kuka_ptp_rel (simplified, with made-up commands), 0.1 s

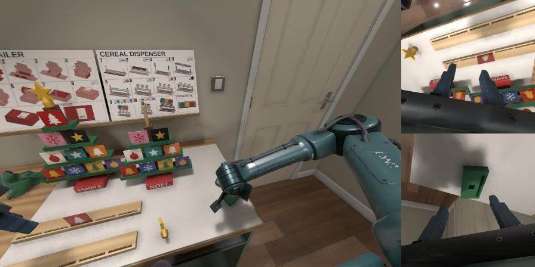R joints 93 43 -118 126 55 -90 136, 398 -232 100, 33 -38 -87, 73 68 -2, 72. L joints 120 87 -105 133 98 -87 16, 341 314 259, 20 -11 -97, 50 87 0, 42. Torso joints 417. Base. Head -14 32. Camera 116 -21 567, 82 -20 -53, -24 -97 0

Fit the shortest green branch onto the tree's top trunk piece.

R: PTP_REL {A1 -1.79, A2 -2.61, A3 0.60, A4 -2.90, A5 0.87, A6 -1.72, A7 3.56}
L: PTP_REL {A1 0.02, A2 0.11, A3 0.02, A4 0.04, A5 0.01, A6 -0.03, A7 -0.06}
